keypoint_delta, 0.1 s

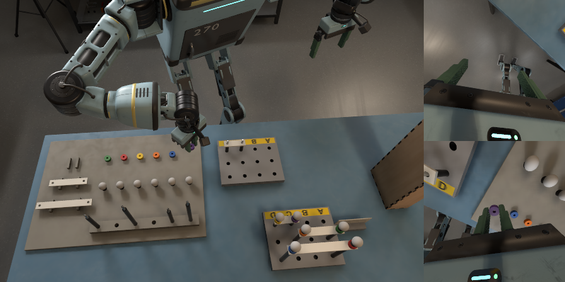R -68 856 513, 1 100 0, -64 0 -77, 21. L 395 694 802, 0 100 0, -90 0 -44, 110. Base. Camera 923, 0 85 53, 100 0 0

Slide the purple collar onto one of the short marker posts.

R540471500485499485512499517 L500500500 B500500500
